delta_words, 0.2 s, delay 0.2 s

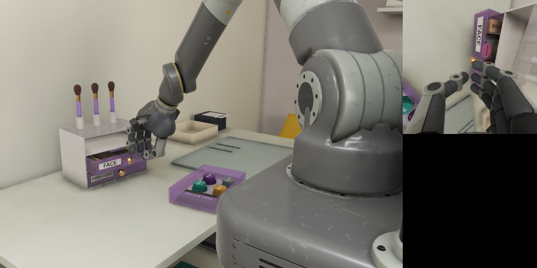R -168 343 1062, -41 83 39, -59 -56 58, 4, tips 0 -15 176, 30 13 178, 0 13 178, -30 13 178. Base. Camera 460, 0 26 96, 100 -1 0

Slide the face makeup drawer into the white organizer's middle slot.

R right 4 down 26 near 4 tipnear 1 tipright 1 open 1t500500500i500499500m500500500r500500500 B500500500
